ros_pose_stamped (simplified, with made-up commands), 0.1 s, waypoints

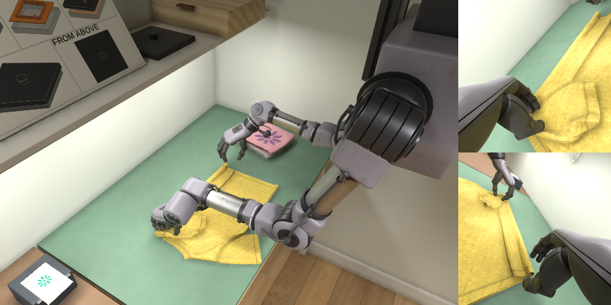R 548 -157 70, 7 7 -99, 70 70 10, 40, tips 15 20 124, 23 74 125, 5 74 125, -13 74 122, -34 75 110. L 554 206 20, 1 -1 -100, -91 41 -2, 22, tips 16 -29 124, 22 -65 126, 5 -66 126, -12 -66 122, -32 -67 109. Base. Camera -2 786 938, 41 -68 -61, -85 -52 1
right_pose: {position: {x: 0.5484, y: -0.1570, z: 0.0704}, orientation: {x: 0.383, y: 0.922, z: 0.047, w: 0.020}}
right_gripper: {position: 0.0396}
right_thumb: {thumb_x: 0.0152, thumb_y: 0.0196, thumb_z: 0.1242}
right_index: {index_x: 0.0229, index_y: 0.0740, index_z: 0.1255}
right_middle: {middle_x: 0.0050, middle_y: 0.0743, middle_z: 0.1255}
right_ring: {ring_x: -0.0132, ring_y: 0.0743, ring_z: 0.1216}
right_little: {little_x: -0.0340, little_y: 0.0752, little_z: 0.1096}
left_pose: {position: {x: 0.5541, y: 0.2064, z: 0.0202}, orientation: {x: -0.544, y: 0.839, z: -0.007, w: 0.004}}
left_gripper: {position: 0.0217}
left_thumb: {thumb_x: 0.0155, thumb_y: -0.0286, thumb_z: 0.1245}
left_index: {index_x: 0.0221, index_y: -0.0649, index_z: 0.1256}
left_middle: {middle_x: 0.0050, middle_y: -0.0655, middle_z: 0.1256}
left_ring: {ring_x: -0.0125, ring_y: -0.0659, ring_z: 0.1216}
left_little: {little_x: -0.0322, little_y: -0.0669, little_z: 0.1094}
base: {forward: 0.0000, left: 0.0000, turn_left: 0.000}

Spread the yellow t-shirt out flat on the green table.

right_pose: {position: {x: 0.5487, y: -0.1568, z: 0.0705}, orientation: {x: 0.383, y: 0.922, z: 0.044, w: 0.019}}
right_gripper: {position: 0.0398}
right_thumb: {thumb_x: 0.0152, thumb_y: 0.0193, thumb_z: 0.1242}
right_index: {index_x: 0.0232, index_y: 0.0741, index_z: 0.1255}
right_ring: {ring_x: -0.0135, ring_y: 0.0743, ring_z: 0.1216}
right_little: {little_x: -0.0343, little_y: 0.0753, little_z: 0.1096}
left_pose: {position: {x: 0.5550, y: 0.2150, z: 0.0191}, orientation: {x: -0.541, y: 0.841, z: -0.008, w: 0.006}}
left_gripper: {position: 0.0212}
left_thumb: {thumb_x: 0.0153, thumb_y: -0.0287, thumb_z: 0.1246}
left_index: {index_x: 0.0221, index_y: -0.0652, index_z: 0.1258}
left_middle: {middle_x: 0.0050, middle_y: -0.0651, middle_z: 0.1258}
left_ring: {ring_x: -0.0124, ring_y: -0.0666, ring_z: 0.1216}
left_little: {little_x: -0.0320, little_y: -0.0669, little_z: 0.1094}
base: {forward: 0.0002, left: 0.0000, turn_left: 0.000}
